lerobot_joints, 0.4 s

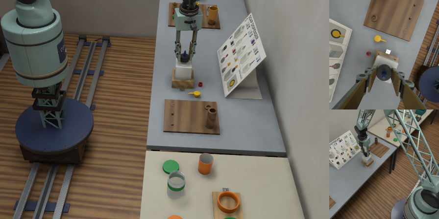R joints 9 43 104 0 32 70, 790 -117 913, 0 0 -100, -98 -20 0, 46. Torso joints 155. Camera 703 -1637 1946, 0 73 -68, 100 4 4
{"j1.pos": 8.6, "j2.pos": 43.4, "j3.pos": 104.3, "j4.pos": -0.4, "j5.pos": 32.2, "j6.pos": 70.1, "grip.pos": 26, "t1.pos": 154.9}

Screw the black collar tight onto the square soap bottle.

{"j1.pos": 8.7, "j2.pos": 43.4, "j3.pos": 104.5, "j4.pos": -0.2, "j5.pos": 31.7, "j6.pos": 106.8, "grip.pos": 23, "t1.pos": 154.8}
